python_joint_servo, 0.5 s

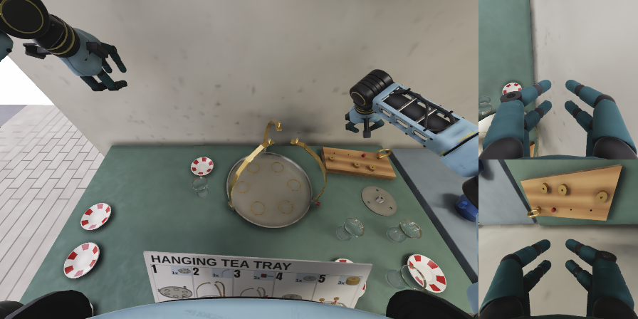R joints 75 53 -75 80 45 -87 -50, 611 -437 212, 32 -49 -81, 30 86 -41, 21, tips 19 -19 131, 19 19 131, -19 19 131, -19 -19 131. L joints 99 65 -75 102 75 -81 -141, 581 322 402, 62 1 -78, 78 4 62, 20, tips 19 18 131, 19 -18 131, -19 -18 131, -19 18 131. Torso joints 680. Base. Head 0 52. Camera 128 1 633, 61 0 -79, 0 -100 0
right.servo_j([1.313, 0.923, -1.312, 1.403, 0.783, -1.519, -0.877])
right.gripper.move(0.021)
right.move_thumb(0.019, -0.019, 0.131)
right.move_index(0.019, 0.019, 0.131)
right.move_middle(-0.019, 0.019, 0.131)
right.move_ring(-0.019, -0.019, 0.131)
left.servo_j([1.734, 1.141, -1.311, 1.784, 1.311, -1.421, -2.460])
left.gripper.move(0.020)
left.move_thumb(0.019, 0.018, 0.131)
left.move_index(0.019, -0.018, 0.131)
left.move_middle(-0.019, -0.018, 0.131)
left.move_ring(-0.019, 0.018, 0.131)
torso.move(0.680)
base.move(0.000, 0.000, 0.000)
head.move(-0.001, 0.909)

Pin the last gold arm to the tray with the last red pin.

right.servo_j([1.329, 0.880, -1.515, 1.294, 0.669, -1.451, -1.581])
left.servo_j([1.731, 1.174, -1.299, 1.793, 1.321, -1.394, -2.528])
left.move_thumb(0.019, 0.019, 0.130)
